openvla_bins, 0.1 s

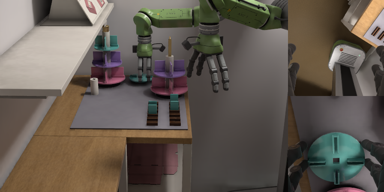R 4 -95 2057, 1 93 38, -5 38 -93, 89, tips 18 -55 148, 18 50 148, -18 57 148, -18 -57 148. L 195 -50 1427, 1 93 38, -44 -33 83, 126, tips 18 74 147, 18 -74 147, -18 -74 147, -18 74 147. Base. Camera 721, -1 -93 -37

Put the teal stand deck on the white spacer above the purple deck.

132 113 119 128 128 129 171 128 129 128 128 127 128 128 127 128 128 129 128 128 128 128 128 128 128 255 128 128 128 128 128 128 128 128 128 128 128 128 128 128 128
